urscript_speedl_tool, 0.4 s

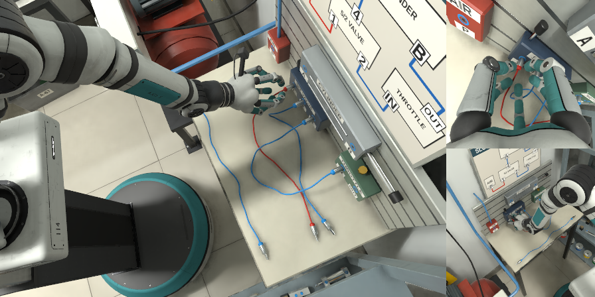R 17 769 387, 76 56 31, 20 25 -95, 35, tips 0 -25 146, 23 -7 146, 15 20 146, -19 18 143, -25 -4 143. Camera 884, -15 95 28, 99 16 0

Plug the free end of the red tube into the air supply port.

speedl(in_tool([0.036, 0.096, -0.067, -0.36, 0.13, 0.25]), a=5)
rq_move(200)
set_thumb([0.000, 0.000, 0.000])
set_index([0.000, 0.000, 0.000])
set_middle([0.000, 0.000, 0.000])
set_ring([0.007, 0.000, 0.004])
set_little([0.003, -0.003, 0.004])
